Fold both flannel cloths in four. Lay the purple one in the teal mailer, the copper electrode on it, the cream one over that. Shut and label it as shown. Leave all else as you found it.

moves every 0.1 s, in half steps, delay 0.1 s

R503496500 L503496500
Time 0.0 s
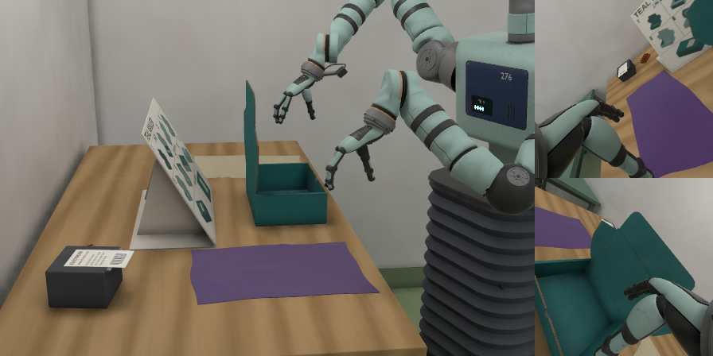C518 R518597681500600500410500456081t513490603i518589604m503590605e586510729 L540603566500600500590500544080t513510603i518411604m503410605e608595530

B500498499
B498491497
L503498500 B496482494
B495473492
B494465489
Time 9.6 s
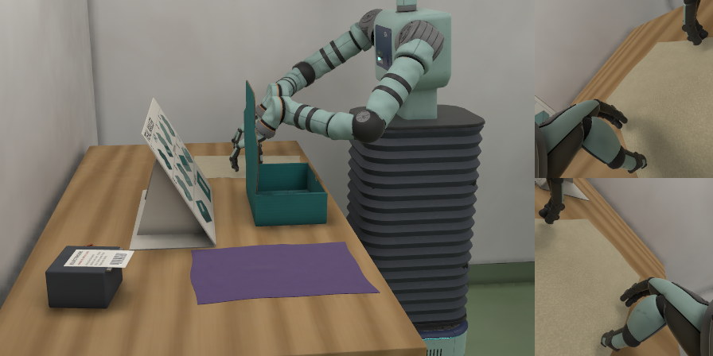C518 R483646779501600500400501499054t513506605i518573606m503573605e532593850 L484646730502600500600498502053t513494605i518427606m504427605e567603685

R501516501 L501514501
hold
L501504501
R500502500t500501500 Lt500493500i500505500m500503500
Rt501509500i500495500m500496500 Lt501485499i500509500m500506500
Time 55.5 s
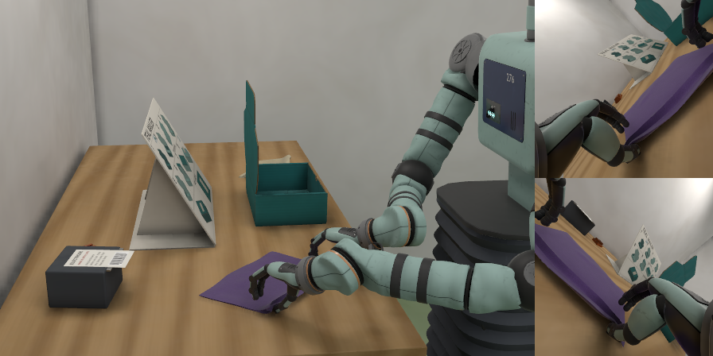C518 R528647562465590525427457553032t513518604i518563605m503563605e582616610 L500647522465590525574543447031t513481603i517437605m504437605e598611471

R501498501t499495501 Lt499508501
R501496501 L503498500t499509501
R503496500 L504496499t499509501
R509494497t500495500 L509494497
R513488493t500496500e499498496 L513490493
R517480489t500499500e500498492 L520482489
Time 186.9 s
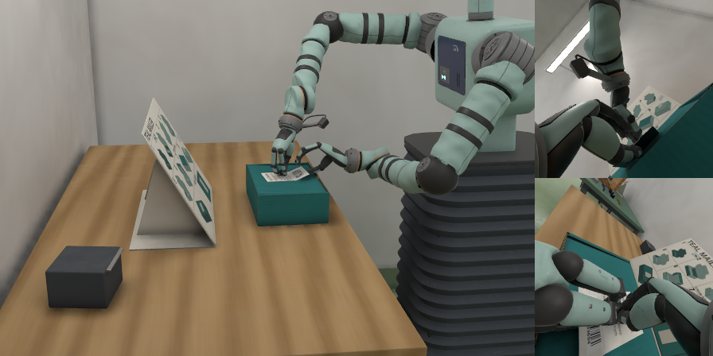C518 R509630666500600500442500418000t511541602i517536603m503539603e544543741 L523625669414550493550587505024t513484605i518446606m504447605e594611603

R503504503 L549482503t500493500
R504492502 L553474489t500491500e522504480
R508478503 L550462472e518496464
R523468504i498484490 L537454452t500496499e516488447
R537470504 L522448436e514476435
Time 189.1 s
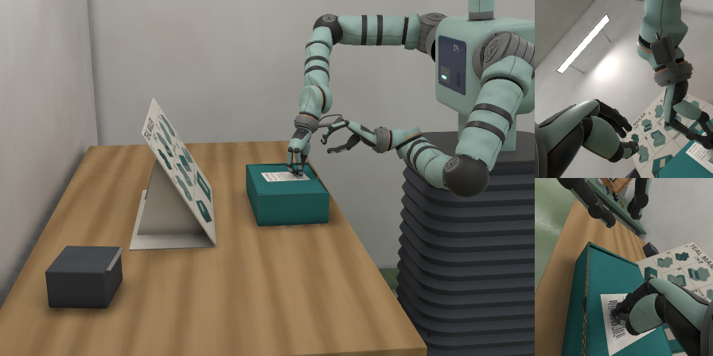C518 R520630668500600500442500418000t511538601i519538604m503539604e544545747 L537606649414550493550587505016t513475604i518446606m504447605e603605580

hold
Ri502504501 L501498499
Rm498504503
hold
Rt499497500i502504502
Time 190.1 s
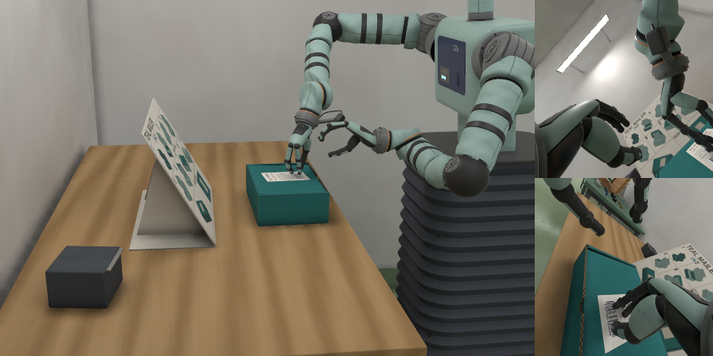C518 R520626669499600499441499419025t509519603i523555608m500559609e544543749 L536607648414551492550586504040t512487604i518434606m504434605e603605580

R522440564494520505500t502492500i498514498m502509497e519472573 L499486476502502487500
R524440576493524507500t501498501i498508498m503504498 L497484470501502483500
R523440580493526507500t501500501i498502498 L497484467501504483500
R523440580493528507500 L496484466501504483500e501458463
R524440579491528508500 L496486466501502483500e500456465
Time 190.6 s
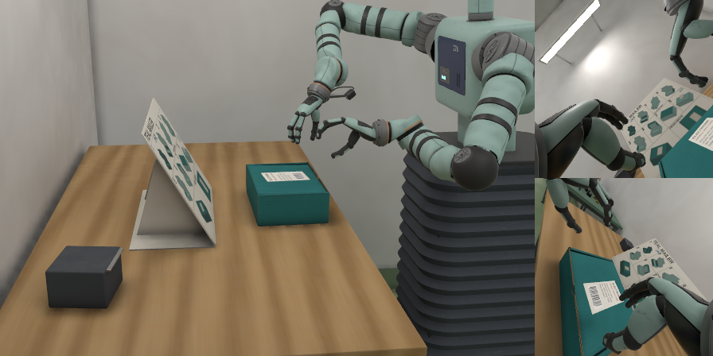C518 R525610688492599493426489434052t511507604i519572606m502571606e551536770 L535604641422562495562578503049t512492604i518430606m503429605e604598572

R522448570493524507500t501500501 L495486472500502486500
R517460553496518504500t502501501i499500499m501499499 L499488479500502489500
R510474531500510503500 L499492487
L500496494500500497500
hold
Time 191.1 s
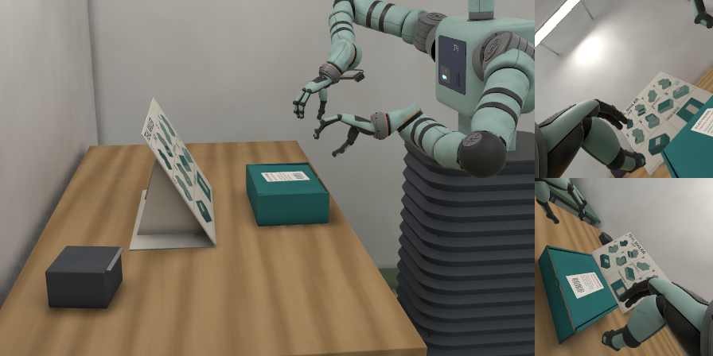C518 R529599702485598491417482448050t513508604i518571605m503570605e562531786 L535602635429570497570571502049t512492604i518430606m503429605e605589565

R501498501500500500500
hold
hold
R503498500
hold
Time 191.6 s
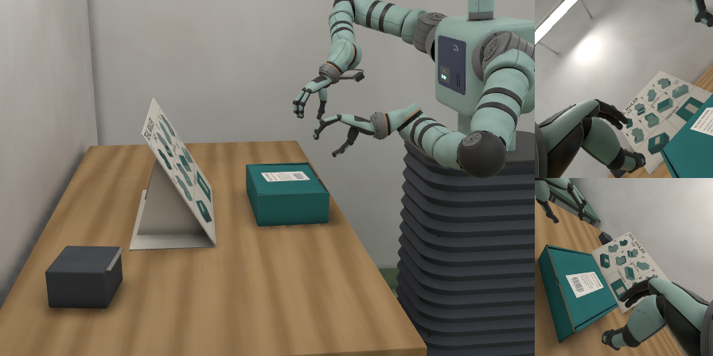C518 R529599702485598491417482448050t513508605i518571605m504570605e562531787 L534602635429571497571571502049t512492604i518430606m503429605e605589565

L503496500
hold
hold
hold
hold
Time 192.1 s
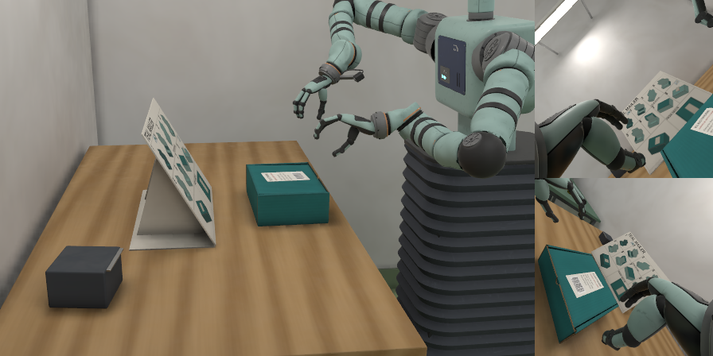C518 R529599702485598491417482448050t513508605i518571605m504570605e562531787 L535602635429571497571571502049t512492604i518430606m503429605e605589565

hold
hold
hold
hold
hold
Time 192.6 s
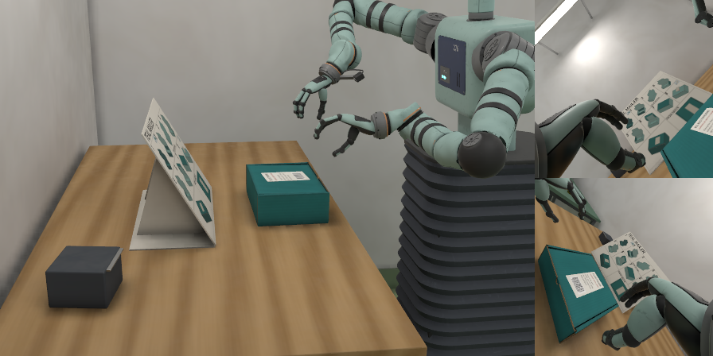C518 R529599702485598491417482448050t513508605i518571605m504570605e562531787 L535602635429571497571571502049t512492604i518430606m503429605e605589565

done
